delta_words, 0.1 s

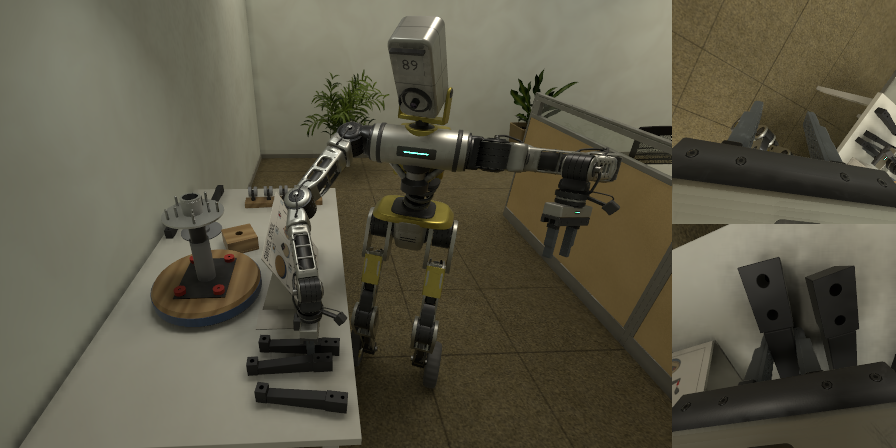R -62 821 714, 0 100 1, -4 1 -100, 26. L 549 509 740, -9 96 -27, -92 -19 -36, 52. Base. Camera 839, 0 51 86, 100 -1 0

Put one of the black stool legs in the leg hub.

R left 1 up 41 near 1 tipaway 0 close 26 L right 0 B500500500
